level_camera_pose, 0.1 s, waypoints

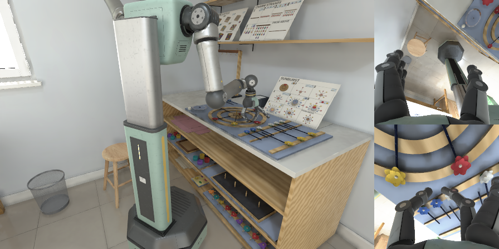R 383 437 1129, 10 100 1, 99 -10 4, 17, tips 0 -18 145, 23 102 129, 0 17 147, -23 102 129. L -221 -7 1556, 0 100 0, 85 0 -53, 126, tips 0 76 145, 23 -74 147, 0 -74 147, -23 -74 147. Base. Camera 1308, -1 38 92, 100 2 0
R596609532510600501599490504017t500500500i500500500m500500500r500500500 L445498639500600500585500447126t500500500i500500500m500500500r500500500 B500500500

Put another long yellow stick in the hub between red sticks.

R616612497509599505590490543018i500499500
